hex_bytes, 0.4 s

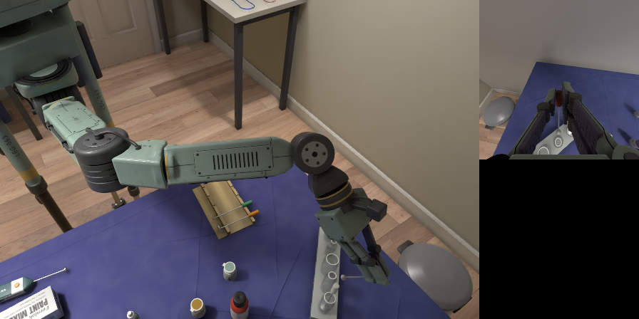R 246 580 259, 51 65 -57, -74 -1 -67, 10. Base. Camera 802, 0 74 67, 100 0 0

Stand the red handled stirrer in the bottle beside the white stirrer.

7D27F8833800800800FFF800800800
